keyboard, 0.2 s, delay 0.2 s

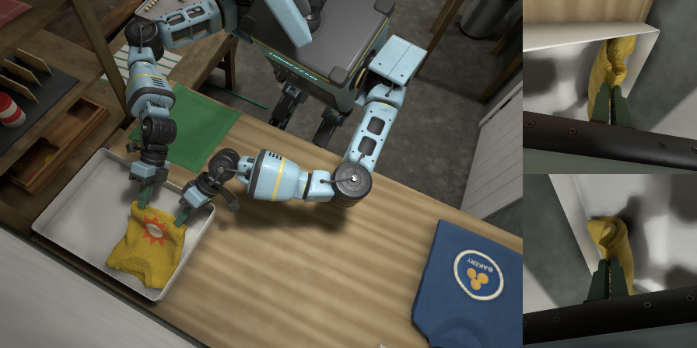R -284 882 362, -25 67 -70, 31 74 59, 4. L -179 881 311, -58 65 -49, -32 -74 -59, 5. Base. Camera 991, 4 89 46, 100 -4 0

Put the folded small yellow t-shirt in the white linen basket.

R> d5 f9 w8 i2 l1 x4 L> d4 f9 w8 i2 l1 x5
